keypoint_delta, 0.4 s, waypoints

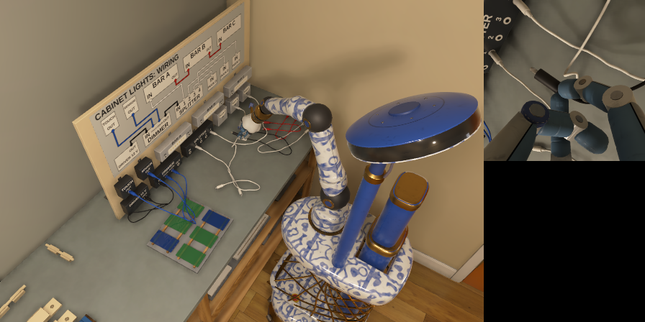R -13 1247 1238, -48 86 19, 78 51 -35, 13, tips 0 29 102, 7 -2 142, -7 -1 142. Base. Camera 1360, 0 76 65, 100 0 0

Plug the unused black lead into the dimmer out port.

R500500500496498502503502499t500500500i484498490m516499490 B500513500
